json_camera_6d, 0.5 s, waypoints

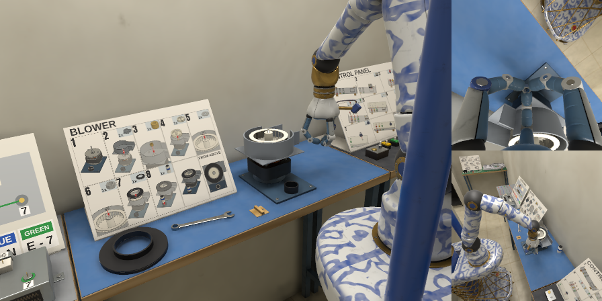R 290 -19 1034, 6 92 39, -73 31 -61, 8, tips 0 -12 131, 10 6 131, -10 6 131. Base. Camera 1351, -7 -92 -39
{"arm": {"position": [0.290, -0.019, 1.034], "rotation": [0.681, 0.244, -0.691, -0.730, 0.306, -0.611], "gripper": 0.008, "thumb": [0.000, -0.012, 0.131], "index": [0.010, 0.006, 0.131], "middle": [-0.010, 0.006, 0.131]}, "base": [0.000, 0.000, 0.000]}

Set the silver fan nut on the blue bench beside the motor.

{"arm": {"position": [0.320, 0.064, 1.063], "rotation": [0.499, 0.314, -0.808, -0.864, 0.247, -0.438], "gripper": 0.000, "thumb": [0.000, -0.005, 0.127], "index": [0.002, 0.001, 0.126], "middle": [-0.001, 0.000, 0.125]}, "base": [0.000, 0.000, 0.000]}
